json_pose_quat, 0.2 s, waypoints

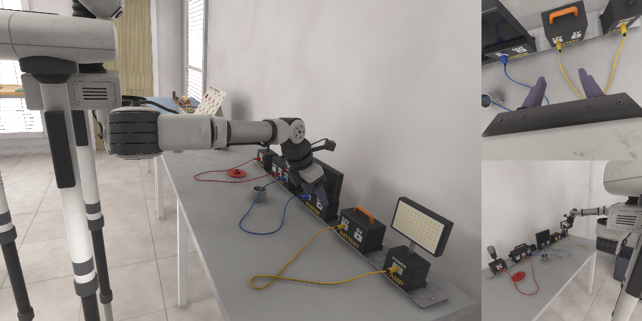R 733 -273 171, 51 0 -86, 1 -100 1, 64. Base. Camera 250 -881 540, 35 87 -35, 93 -35 7
{"arm": {"position": [0.733, -0.273, 0.171], "rotation": [0.003, 0.964, 0.004, 0.265], "gripper": 0.064}, "base": [0.000, 0.000, 0.000]}

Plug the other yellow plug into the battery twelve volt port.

{"done": true}
